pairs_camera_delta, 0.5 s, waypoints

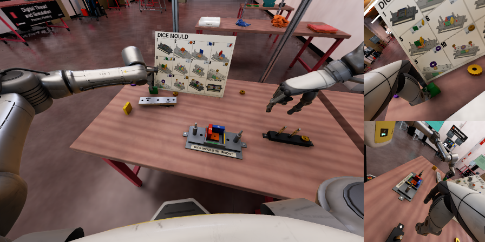R 359 -38 443, 0 65 76, -98 -15 13, 37, tips 13 14 134, 16 87 135, 7 47 80, -11 43 71. L -176 -202 721, 0 65 76, -5 76 -64, 2, tips 16 -37 135, 17 -63 136, 7 -48 73, -11 -44 65. Base. Camera 466, 0 -64 -77

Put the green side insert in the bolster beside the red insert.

R: position x=+0 y=+0 z=+0 grip=+1 thumb thumb_x=+0 thumb_y=+0 thumb_z=+0 index index_x=+0 index_y=+0 index_z=+0 middle middle_x=+0 middle_y=+0 middle_z=-1 ring ring_x=+0 ring_y=+0 ring_z=+0 | L: position x=+2 y=-20 z=-26 rotation rx=+0.3 ry=+4.0 rz=+4.9 grip=-2 thumb thumb_x=+1 thumb_y=-8 thumb_z=-2 index index_x=+1 index_y=+8 index_z=-2 middle middle_x=+0 middle_y=+0 middle_z=-4 ring ring_x=+0 ring_y=-1 ring_z=-3 | base forward=+0 left=+0 turn_left=+0.0
